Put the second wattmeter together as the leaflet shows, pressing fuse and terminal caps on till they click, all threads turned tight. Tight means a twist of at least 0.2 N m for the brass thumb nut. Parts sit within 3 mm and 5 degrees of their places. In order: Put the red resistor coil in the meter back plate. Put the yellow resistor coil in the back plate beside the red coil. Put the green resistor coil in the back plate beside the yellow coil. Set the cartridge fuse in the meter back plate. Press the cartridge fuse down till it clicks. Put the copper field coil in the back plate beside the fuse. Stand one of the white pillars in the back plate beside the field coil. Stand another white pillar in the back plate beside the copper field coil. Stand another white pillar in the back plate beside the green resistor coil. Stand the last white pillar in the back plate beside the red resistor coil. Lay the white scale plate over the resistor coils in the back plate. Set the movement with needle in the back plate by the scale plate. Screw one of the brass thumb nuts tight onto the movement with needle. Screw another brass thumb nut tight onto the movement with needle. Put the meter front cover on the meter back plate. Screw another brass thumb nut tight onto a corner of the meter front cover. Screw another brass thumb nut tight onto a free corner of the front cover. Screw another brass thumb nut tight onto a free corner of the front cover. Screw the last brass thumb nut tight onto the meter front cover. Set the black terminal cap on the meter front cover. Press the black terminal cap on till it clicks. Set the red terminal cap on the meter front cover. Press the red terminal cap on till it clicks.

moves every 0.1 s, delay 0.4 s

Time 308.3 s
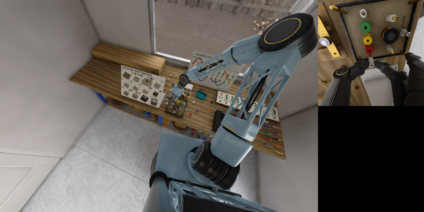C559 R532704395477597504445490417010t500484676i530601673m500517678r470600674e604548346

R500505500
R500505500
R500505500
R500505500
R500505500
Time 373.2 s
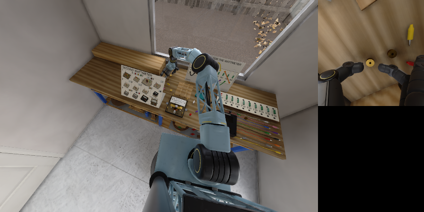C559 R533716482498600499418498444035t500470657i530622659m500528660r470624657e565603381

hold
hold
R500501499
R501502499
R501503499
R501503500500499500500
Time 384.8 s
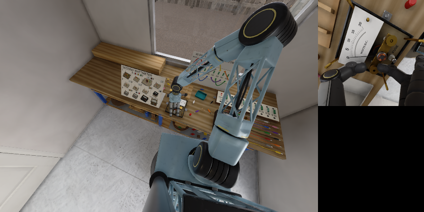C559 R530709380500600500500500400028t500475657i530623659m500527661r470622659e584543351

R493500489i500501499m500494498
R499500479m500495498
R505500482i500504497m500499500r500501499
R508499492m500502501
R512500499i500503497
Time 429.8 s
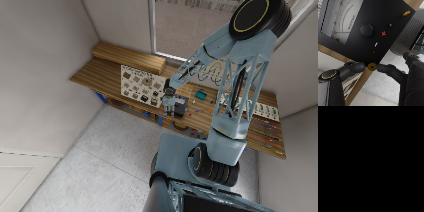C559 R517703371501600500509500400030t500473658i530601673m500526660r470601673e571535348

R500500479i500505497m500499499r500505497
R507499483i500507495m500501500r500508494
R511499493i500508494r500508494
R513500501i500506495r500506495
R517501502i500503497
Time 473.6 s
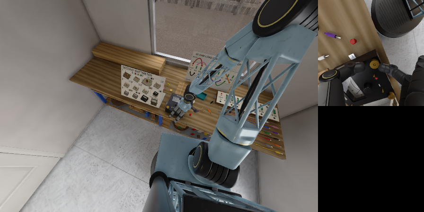C559 R549704360500600500422500437029t500474658i530625657m500525661r470625657e580526336

R501499487
R509500489
R512501487
R511500485t500503498
R510500483t500505498
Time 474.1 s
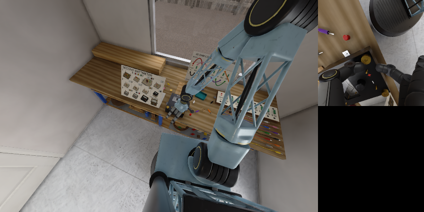C559 R544704357500600501422500437028t500472659i530625657m500523660r470625657e573525336

R508501483t500507498
R507501488t500508498
R504500493t500508498
R502500497
Rt500499500
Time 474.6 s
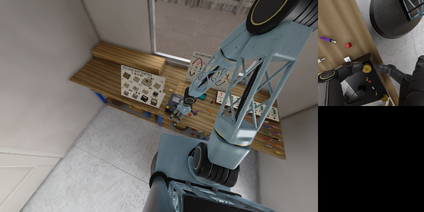C559 R549704351500600500422500437031t500470659i530625657m500523660r470625657e572523334

Rt500498501
Rt500497501
hold
R501500501
hold
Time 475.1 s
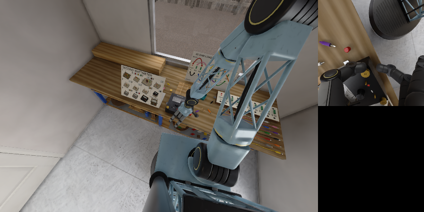C559 R550704349500600500422500437025t500475658i530625657m500523660r470625657e571522334

hold
hold
R508500506t500499500m500502500
R513500513
R502500515m500501500
R487500513500497500500
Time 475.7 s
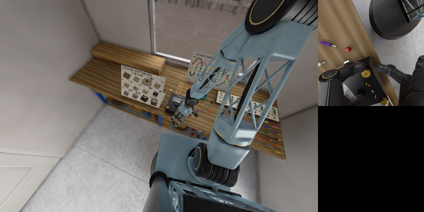C559 R550704349500600500422500437026t500474658i530625657m500523660r470625657e571522334

R485500508500483500500
R494501503500469500500
R501500500501461500500
R501500500501459500500
R499500500500459500500e521506499
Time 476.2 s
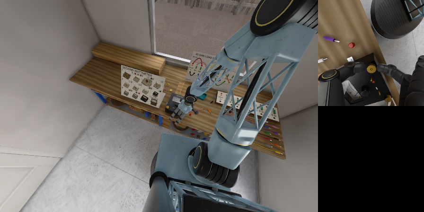C560 R550704355500600500433500426029t500473658i530625657m500525660r470625657e578525335

R501500500500459500500t500502500m500498500
R501500500500459501500t500505500m500495500
R500500500500462500500t500505500
R500500500500476500500t500499500m500495500
Rt500498500m500495500
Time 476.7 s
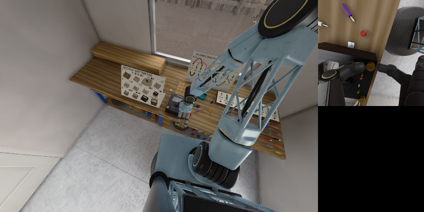C559 R549704355501600500493500400028t500473658i530625657m500525660r470625657e586527335

R500500499t500499500m500499500
Rt500507497i500498502m500490495r500496503
R500500501500501500500t500514493i500495504m500480488r500493506
Rt500519490i500491507m500473482r500493506
R500500500i500492507r500492506
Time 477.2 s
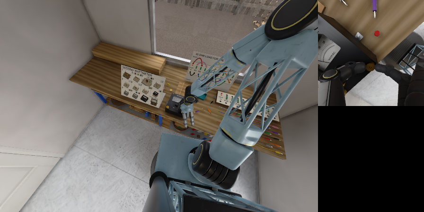C559 R550704355500600500529500404021t500475658i530625657m500519660r470625657e590529335

Rt500518491i500492506m500471482r500492506
R500500500500502500500i500492506r500492506
R500500500500511500500i500492505r500492505
R500500500500520500500t500518490i500492505m500471481r500492505
R500501500500524500500i500493504r500492505
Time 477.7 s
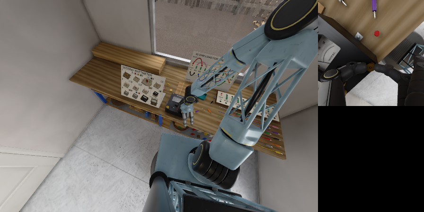C559 R550704355500600500528500404016t500478657i530615665m500518659r470614665e590529335

R500501500500525500500i500493504r500492505
R500501500500526500500
R500501500500526500500i500495503r500497501e494498501
R499501500500526500500
R500501500500525500500i500497501r500499500
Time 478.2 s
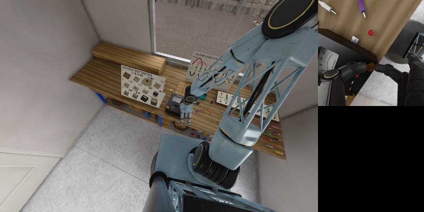C559 R550704355500600500497500400016t500478657i530603672m500518660r470603673e586527335

R500501500500520500500i500499500r500497501
R500500500500514500500i500499500r500496502
R500500500500510500500i500498501m500471481
R500500500500497500500
hold
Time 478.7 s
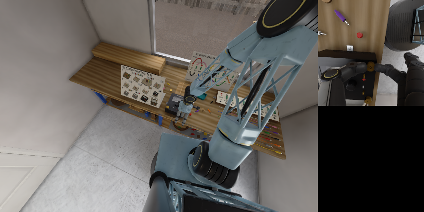C559 R550704355501600501457501410017t500478657i530598675m500518660r470598675e582526335

hold
hold
hold
Rt500510495m500482491
R499499500t500501500m500498500
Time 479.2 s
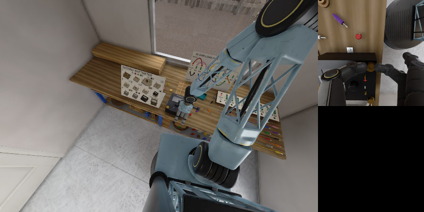C559 R550704355501600501457501410016t500478657i530596676m500518660r470595676e581526335

Rt500499500m500500501
R500499500m500500499
Rt500499499m500500499
R500499500m500500499
R499497500t500495500m500503499
R499493500t500493501i500514492m500507499r500514492
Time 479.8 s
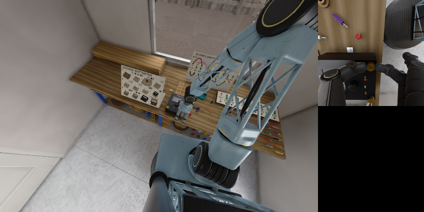C559 R550703355501600501456501410020t500477658i530596676m500520661r470595676e582525334

R500489500t500495500i500520488r500519489
R501487500t500498500i500520487m500504500r500519488
R500491500i500516489m500501500r500517488
Ri500511492r500512491
Ri500507494
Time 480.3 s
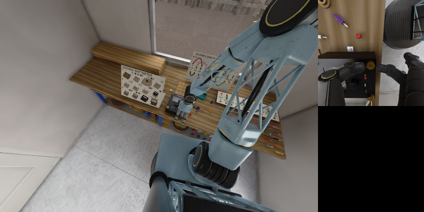C559 R550700355501600501456501410032t500471658i530610668m500526660r470609669e583524332

Rr500504497
R500501500t500502501i500502498m500498500
R499506500499500500500t500502500i500503497m500497499
R498511500499500501500t500501500i500504496m500499500
R499512500499500501500t500501499i500503497m500497499r500501499
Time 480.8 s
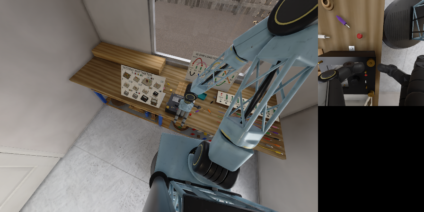C559 R550699355501600501456501410032t500471657i530621660m500527660r470624658e584522329

R500509500t500501500i500504496m500499500
R500505500t500504500m500496500
R499503500m500496501r500502498
R500502500t500504500
Rt500499500m500495500
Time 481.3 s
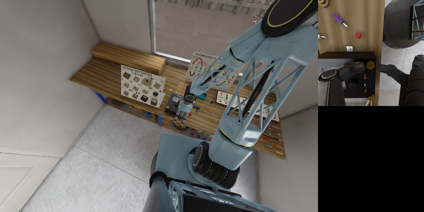C559 R549703355500600499456499410027t500473657i530620661m500524659r470623659e584526334

Rm500498500
R500500500500501500500t500505498i500503497m500489495r500501499
Rt500513494i500499500m500480488r500497502
Rt500516492i500496503m500476485r500494505
Rt500512494i500494504m500481489r500492506
Rt500513493i500496503m500479487r500494504
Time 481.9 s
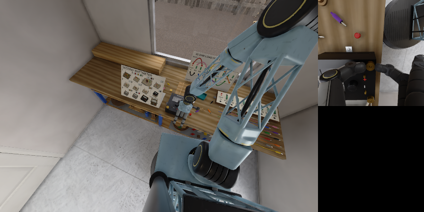C559 R549704355500600499456499410021t500475657i530619662m500519660r470622660e583526335

R500500500500501500500t500516491i500498502m500475484r500496503
R500500500500506500500t500517491m500473483r500499501
R500500500500512500500t500519490i500500499m500471482
R501500500500515500500i500499500
R501501500499516500500i500496502
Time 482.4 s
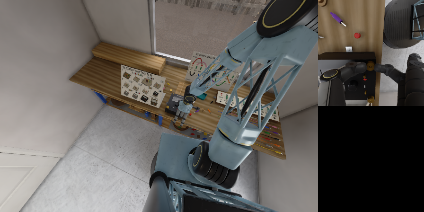C559 R549704355500600500455500410018t500477657i530608670m500518659r470607671e583526335

R500501499499516500500i500493504
R500501499500516500500
R501501499500512500500i500494503r500499500
R501501499500508500500
R501501499500507500500i500496502r500499500
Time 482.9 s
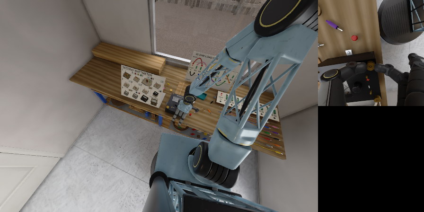C559 R549704355500600499436499424017t500478657i530605672m500518660r470608670e580525335

R500501499500506500500i500496502r500495503
R500501499500505500500r500493504
R500501500500506501500
R500501500500510500500
R500501500500514500500
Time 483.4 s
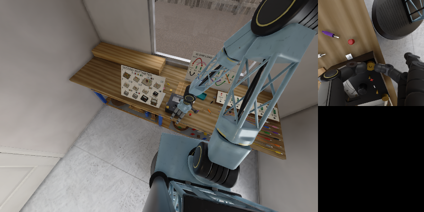C559 R549704355500600500424500434016t500478657i530598675m500518660r470606671e577524335

R500501500500515500500i500499500r500498501
R500502500500516500500
R500500500500498500500
hold
hold
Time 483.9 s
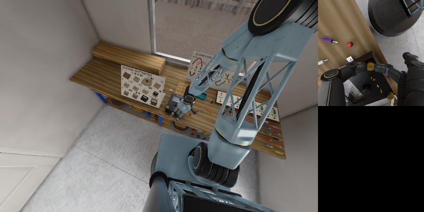C559 R549703356500600500415500447016t500478657i530596676m500517660r470600674e574524335

hold
hold
R500500500t500514492m500476486r500499500
R500499500t500506497m500490495
Rt500499500m500499500r500501500
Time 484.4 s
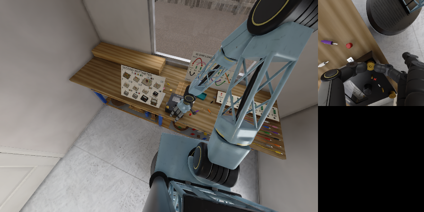C559 R549703356500600500415500447016t500478657i530595676m500517660r470599675e574523334

R500499500m500501500r500501500
R500499500t500499500
R500498500t500499500m500501500
R500496500t500497500m500502500
R500494500t500493500i500508496m500507500r500507496
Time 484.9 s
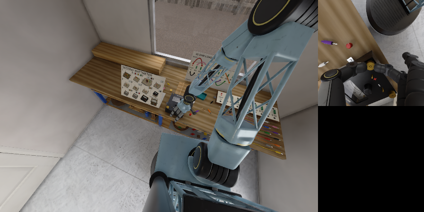C559 R549703356500600500415500447017t500478658i530595676m500518660r470599675e574523334

R500490500t500495500i500518490r500514491
R501488500i500520488r500515491
R500491500i500518488r500514490
Ri500513490r500513490
Ri500509493
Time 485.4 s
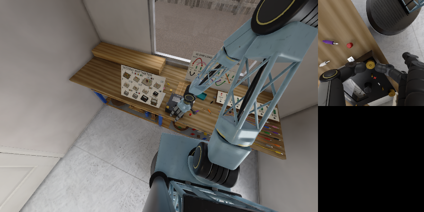C559 R549700355500600500415500448028t500473658i530602673m500524660r470605672e577522331

Rr500506494
R501499501t500499501i500503498m500501500
R500495507t500498501i500501499m500503500r500502498
R500491515500501500500t500498500
R500487530500503500500i500500499
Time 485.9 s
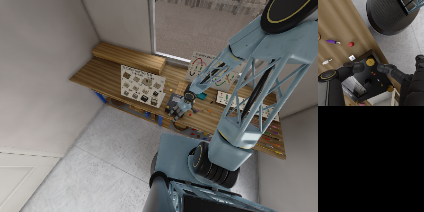C559 R549698356500600500415500447031t500471657i530623659m500526661r470623659e578520329

R501487543500505500500i500503497
R503492553500507500500i500505496
R505498556500509501500
R506503558500510501500i500503497
R507506558500511500500
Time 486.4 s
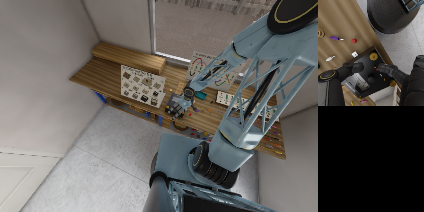C559 R549694365500600500413500450036t500470658i530621660m500528661r470625657e585522328

R507509558501511500500
R505510558501512500500
R500510557501515500500e499528527
R495510555501518500500
R488510549501519500500
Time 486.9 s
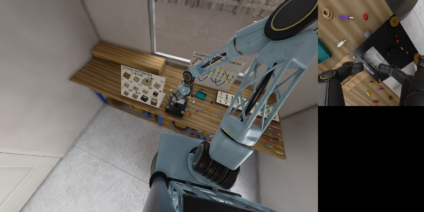C559 R552694394499600499406499466036t500469657i530625657m500529661r470625657e592534339

R483509542501519499500
R478508535501520499500
R476507529501520500500
R474507524501520500500
R472507521501520500500
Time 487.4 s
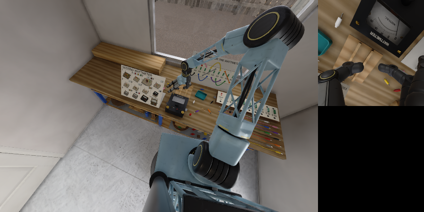C559 R550699421498600499400498494036t500469657i530625657m500529661r470625657e587548353

R470507518501520500500
R469506515501520500500
R469505512501520500500
R467505510501519500500
R467506510501519500500
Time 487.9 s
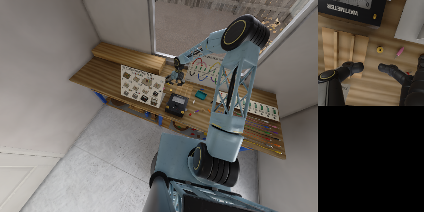C559 R537703435499600500405499531036t500469657i530625657m500529661r470625657e574554362

R466506510500520500500
R465506510500520500500
R464507508501519500500e470511506
R461509506501519500500
R459510505501519500500
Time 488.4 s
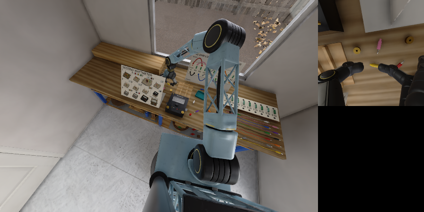C559 R521706442499600501422498562036t500469657i530625657m500529661r470625657e557559367

R457512502500517500500
R459515498500514500500
R468513495501508500500
R480509495501503500500
R491503496
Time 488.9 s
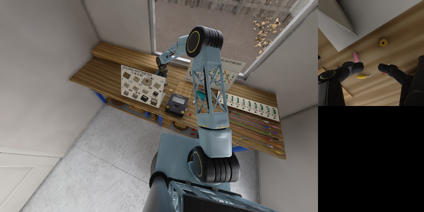C559 R501711446499600501449498586036t500469657i530625657m500529661r470625657e540565369

hold
hold
R501500500
hold
hold
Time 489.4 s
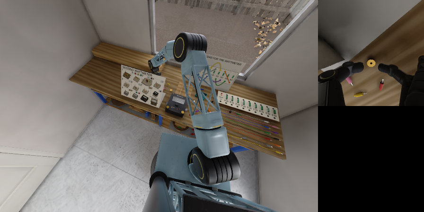C559 R489715444500600502458498591036t500469657i530625657m500529661r470625657e532568370

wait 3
R499501500
R499502501
R499503501
R499503501
R499503501
R500504501
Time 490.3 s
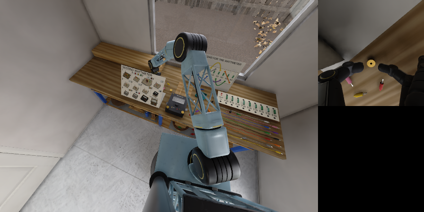C559 R489716445500600502458498591036t500469657i530625657m500529661r470625657e532569370

R500505500
R500505500
R500505500
R500505500
R500505500
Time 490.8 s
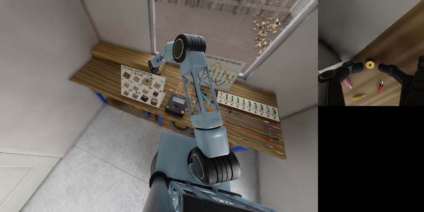C559 R488718445499600502458498591036t500469657i530625657m500529661r470625657e531571371

R500504500
R501504500
R500500500
R500499500t500500501
hold
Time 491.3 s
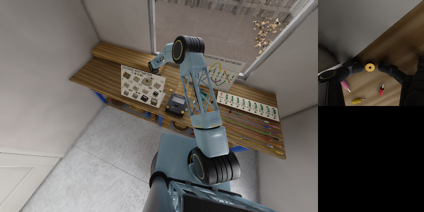C559 R488720445499600502458498591036t500469657i530625657m500528660r470625657e531572371

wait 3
R501501499t500503500m500497500
Rt500506500m500493500
Rt500509500m500495500
Rt500503500m500495500
Rt500502500m500495500
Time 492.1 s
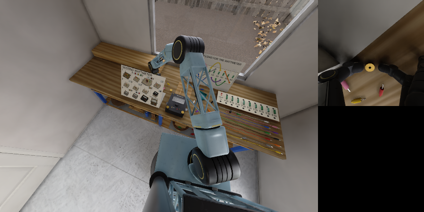C559 R488720445500600502458498591035t500470658i530625657m500528660r470625657e531572371

Rt500501500m500495500
Rt500502500
Rt500499500m500498499
Rt500501499i500496503m500496498r500496503
Rt500502498i500493506m500493496r500493506
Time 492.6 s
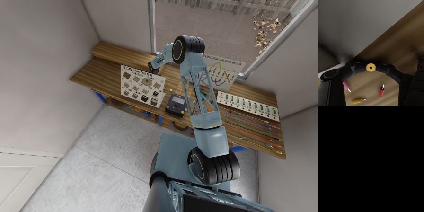C559 R488720445500600502458498591021t500476658i530625657m500520660r470625657e531572371

Rt500503498i500493506r500493506
Rt500504499i500492506m500492497r500492506
Ri500492506r500492506
R500500500i500492506r500492506
Rt500505498i500492505r500492505
Ri500492505r500492505
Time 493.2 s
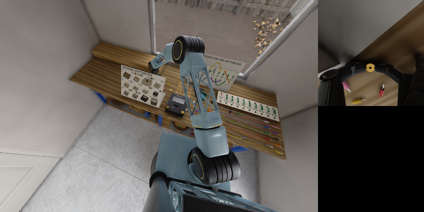C559 R488721445500600502458498591019t500476657i530619662m500518659r470619662e531572371

Ri500492505r500492505
R501500499i500492505r500492505
R501493499
R501482499i500492505r500492505
R503467500499501500500i500492505r500492505
